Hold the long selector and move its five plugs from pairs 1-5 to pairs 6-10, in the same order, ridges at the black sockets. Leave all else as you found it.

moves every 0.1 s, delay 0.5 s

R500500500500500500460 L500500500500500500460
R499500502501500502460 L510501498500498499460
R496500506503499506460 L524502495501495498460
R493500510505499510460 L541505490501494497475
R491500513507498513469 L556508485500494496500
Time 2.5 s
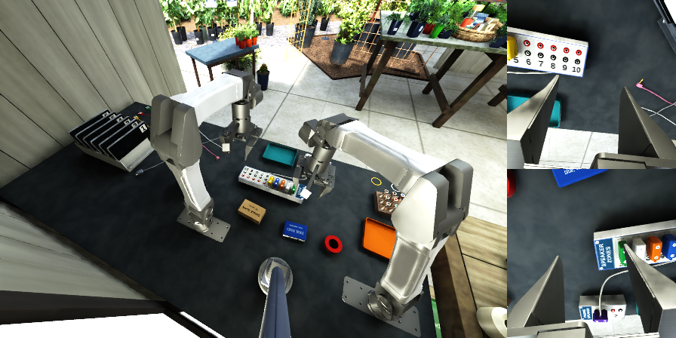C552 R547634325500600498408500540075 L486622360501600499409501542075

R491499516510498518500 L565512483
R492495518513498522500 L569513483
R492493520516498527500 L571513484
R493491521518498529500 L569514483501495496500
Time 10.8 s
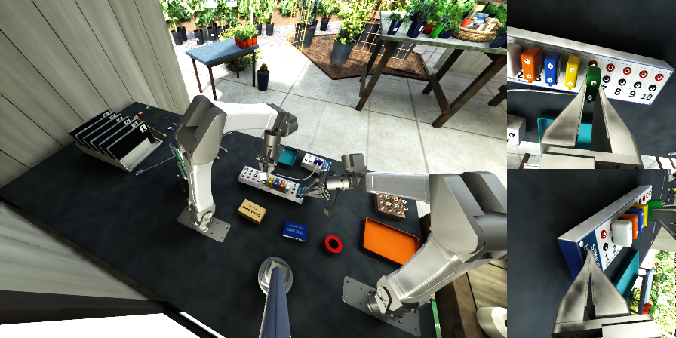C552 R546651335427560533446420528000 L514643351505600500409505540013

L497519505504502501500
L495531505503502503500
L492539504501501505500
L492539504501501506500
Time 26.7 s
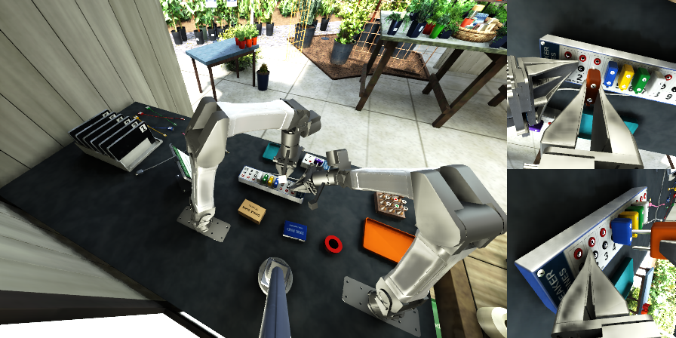C552 R535652341428561533446421528000 L528634342512599498410512543013

L474521513503502499500
L484525508500502500500
L490525504498501502500
L494520503497501502500
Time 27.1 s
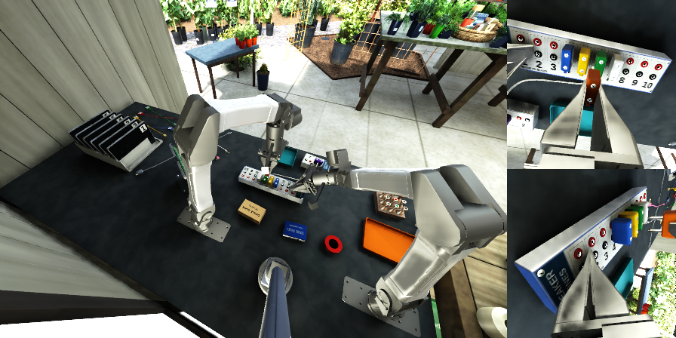C552 R535652341428561533446421528000 L510634353508600502409507541013

L497516501
hold
hold
hold
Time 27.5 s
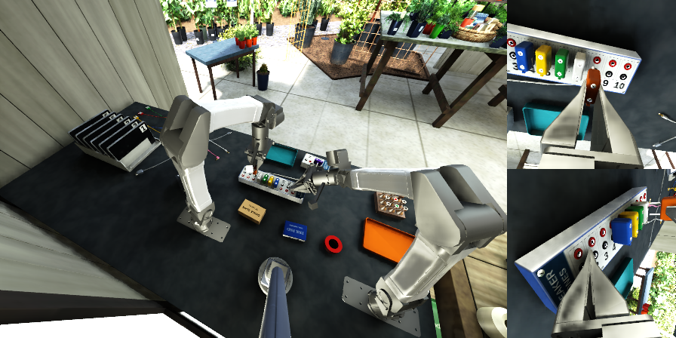C552 R535652341428561533446421528000 L503639355507600502409505541013

hold
L500507500
L502508499498502501500
L502509499498502502500
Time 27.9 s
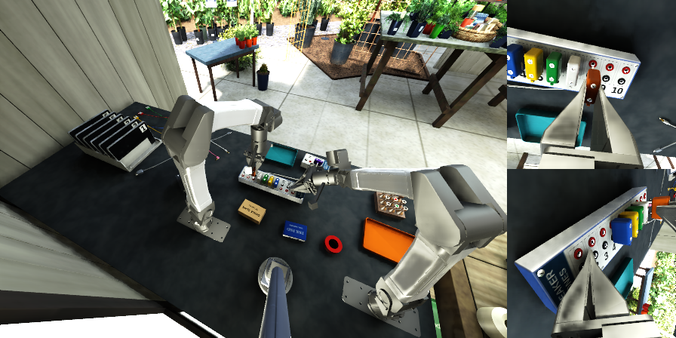C552 R535652341428561533446421528000 L502642355505600500409505541013

L502510498497502502500
L501512498497501503500
L501512498497501503500
L501511499
hold
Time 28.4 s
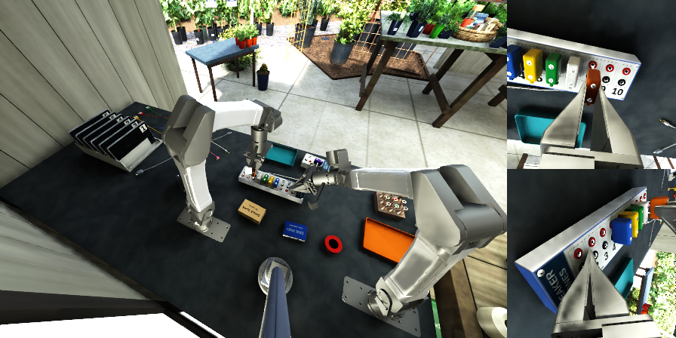C552 R535652341428561533446421528000 L503643355505600500409505541013

L500507498498501502500
hold
L500507499
L501511502501500499500
